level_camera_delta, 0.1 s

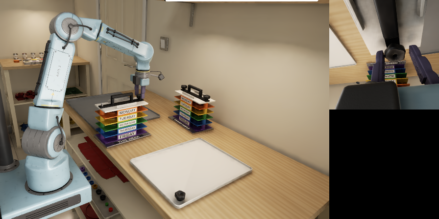R -83 356 1093, 0 100 0, -61 0 79, 41. Base. Camera 546, 2 36 93, 100 -6 0

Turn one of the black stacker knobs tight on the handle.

R506501504500456501500
